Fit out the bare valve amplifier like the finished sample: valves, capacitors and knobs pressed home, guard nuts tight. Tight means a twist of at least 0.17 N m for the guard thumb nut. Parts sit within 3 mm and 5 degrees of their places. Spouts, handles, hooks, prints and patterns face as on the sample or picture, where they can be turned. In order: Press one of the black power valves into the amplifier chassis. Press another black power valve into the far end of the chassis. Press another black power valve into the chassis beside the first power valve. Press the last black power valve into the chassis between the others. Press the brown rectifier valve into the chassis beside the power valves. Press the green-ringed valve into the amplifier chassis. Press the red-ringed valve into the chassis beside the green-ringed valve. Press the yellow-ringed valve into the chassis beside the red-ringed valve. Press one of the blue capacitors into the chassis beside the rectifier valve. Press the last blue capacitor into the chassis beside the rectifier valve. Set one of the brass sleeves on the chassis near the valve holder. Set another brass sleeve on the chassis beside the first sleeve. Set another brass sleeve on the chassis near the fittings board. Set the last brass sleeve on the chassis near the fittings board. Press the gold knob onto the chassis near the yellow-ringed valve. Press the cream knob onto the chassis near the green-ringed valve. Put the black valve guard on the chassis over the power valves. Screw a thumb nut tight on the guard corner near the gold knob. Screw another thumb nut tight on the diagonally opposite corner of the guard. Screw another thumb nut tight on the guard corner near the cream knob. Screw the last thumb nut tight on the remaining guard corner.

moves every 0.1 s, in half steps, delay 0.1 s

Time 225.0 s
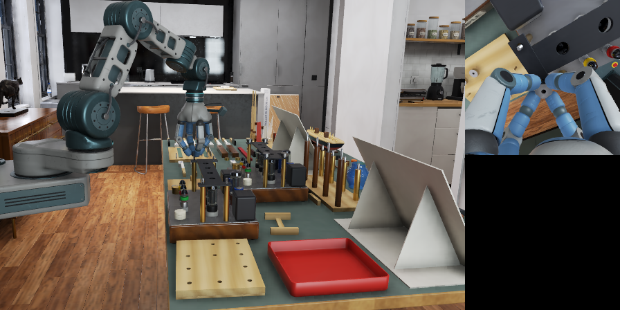C513 R471571589500600500409500458017t500484657i519500657m500520657r483500656e433476536

R500510500
R500510500
R500510500
hold
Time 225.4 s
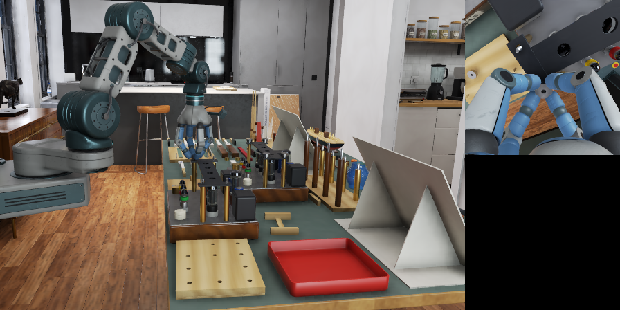C513 R471573589500600500409500458017t500484657i519500657m500520657r483500656e434476536

Rt500515492i475501485m501473484r524501485
Rt500518491i472501483m501470481r527501483
Rt500520489i469501480m501467478r530501480
R500504500500506500500t500521488i467501478m501466476r531501478
R500504500500542500500i468501478m501466476r531501478
